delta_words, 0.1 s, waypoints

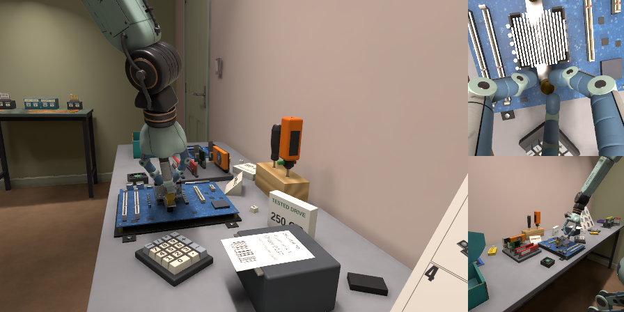R -136 215 591, 0 94 33, 95 11 -31, 23, tips 0 -20 145, 16 2 143, -12 18 144. Base. Camera 303, 1 25 97, 100 -4 0

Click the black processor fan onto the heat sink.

R left 23 up 17 away 36 tipnear 2 cw 3 tipleft 1 open 47t500476502i522518504m474507502 B500500500
